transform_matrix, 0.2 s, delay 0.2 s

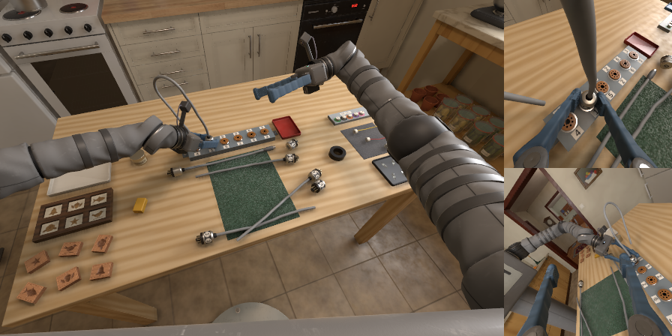R 628 -61 252, -34 93 -18, 83 20 -52, 124. L 666 121 42, 58 -43 -69, -60 -80 -1, 30. Camera 93 -3 619, 61 -3 -79, -4 -100 0
right matrix: 0.448 0.828 -0.336 0.628 0.323 0.200 0.925 -0.061 0.833 -0.523 -0.178 0.252; gripper: 0.124
left matrix: 0.553 -0.596 0.582 0.666 -0.417 -0.803 -0.426 0.121 0.721 -0.007 -0.693 0.042; gripper: 0.030

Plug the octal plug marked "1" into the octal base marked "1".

right matrix: 0.450 0.827 -0.338 0.630 0.324 0.202 0.924 -0.061 0.833 -0.525 -0.177 0.251
left matrix: 0.566 -0.595 0.570 0.666 -0.424 -0.803 -0.418 0.122 0.707 -0.005 -0.707 0.034; gripper: 0.000
